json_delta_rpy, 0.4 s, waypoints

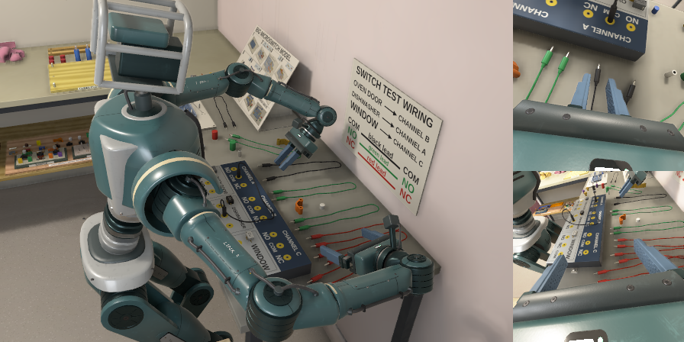R 404 -327 991, -16 92 -36, 98 17 0, 110. L 462 172 877, -71 -4 -70, -5 100 -1, 27. Base. Camera -98 -1016 1750, 31 76 -57, 93 -35 3

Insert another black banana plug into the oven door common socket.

{"right": {"position": {"x": -0.2, "y": 0.0, "z": -0.5}}, "left": {"position": {"x": -24.2, "y": 0.3, "z": -43.7}, "rotation": {"roll": -0.1, "pitch": -0.4, "yaw": 1.0}}}
